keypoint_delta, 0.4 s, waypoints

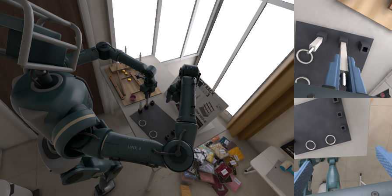R 186 541 433, 1 100 -2, 64 -2 -77, 110. L 59 730 670, 1 100 -1, 74 0 67, 11. Base. Camera 869, 6 74 67, 100 -8 0

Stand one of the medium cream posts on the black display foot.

R500500499500499502500501502 L500501499514499515486500489 B500500500
